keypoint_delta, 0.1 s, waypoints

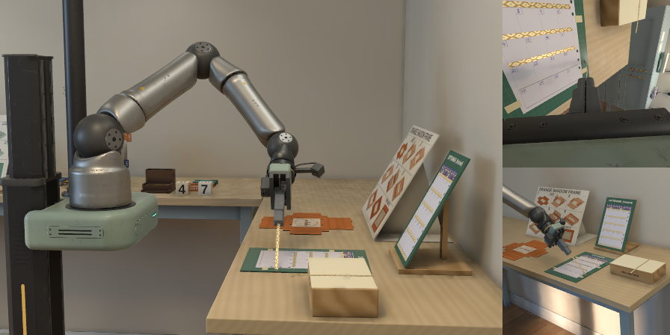R 60 288 1446, -7 64 -76, -6 -77 -64, 0. Camera 1178, 0 12 99, 100 0 0

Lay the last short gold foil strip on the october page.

R504534537501500500501500500
